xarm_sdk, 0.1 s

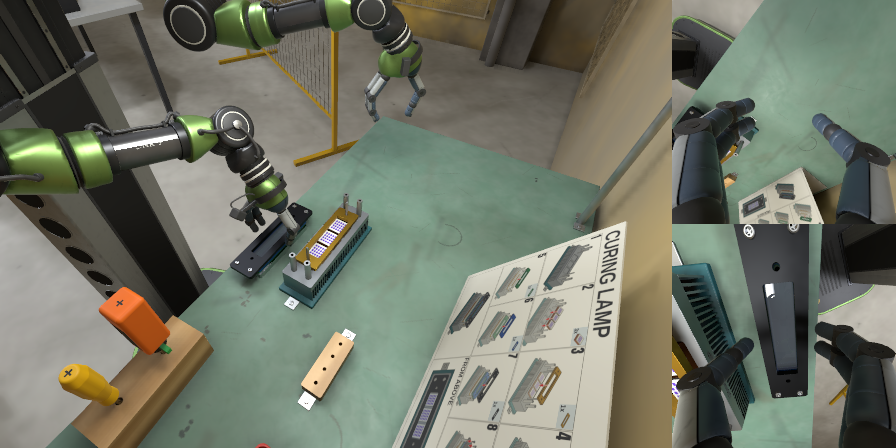R 313 -17 55, -2 0 -100, -94 35 2, 67, tips 0 -43 145, 12 42 147, -12 42 147. L 525 266 207, -2 -1 -100, 93 37 -2, 63, tips 0 41 145, 12 -40 146, -12 -40 146. Base. Camera 542 -471 622, -13 66 -74, 98 20 1
right.set_servo_cartesian([313.4, -17.0, 54.8, 178.8, -0.2, -110.5])
right.set_gripper_position(454)
right.move_thumb(0.0, -42.9, 145.3)
right.move_index(11.5, 41.6, 146.8)
right.move_middle(-11.5, 41.6, 146.5)
left.set_servo_cartesian([524.9, 265.7, 207.2, -178.9, 0.0, 111.5])
left.set_gripper_position(426)
left.move_thumb(0.0, 40.7, 145.1)
left.move_index(11.5, -39.7, 146.3)
left.move_middle(-11.5, -39.7, 146.3)
base.move(0.0, 0.0, 0.0)

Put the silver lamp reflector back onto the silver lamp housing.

right.set_servo_cartesian([312.9, -16.4, 23.3, 178.7, -0.1, -110.5])
right.set_gripper_position(458)
right.move_thumb(0.0, -43.1, 145.3)
right.move_index(11.5, 42.0, 146.8)
right.move_middle(-11.5, 42.0, 146.5)
left.set_servo_cartesian([524.8, 265.9, 207.0, -178.9, 0.0, 111.5])
left.set_gripper_position(429)
left.move_thumb(0.0, 40.9, 145.1)
left.move_index(11.5, -39.5, 146.3)
left.move_middle(-11.5, -39.6, 146.3)
base.move(-0.1, 0.0, 0.0)
